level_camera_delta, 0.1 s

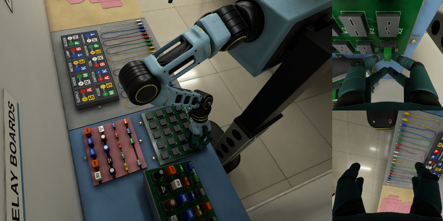R 112 501 894, 0 100 0, -83 0 -55, 112, tips 19 -66 131, 19 66 131, -19 66 131, -19 -66 131. L 224 832 344, 14 88 -45, 93 3 36, 9, tips 18 12 129, 19 -13 130, -19 -5 128, -19 5 128. Base. Camera 1684, 8 85 52, 100 -10 0

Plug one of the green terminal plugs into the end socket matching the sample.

R500500500 L497482501500500500505t500503500i500497500m500497500r500503500 B500500500
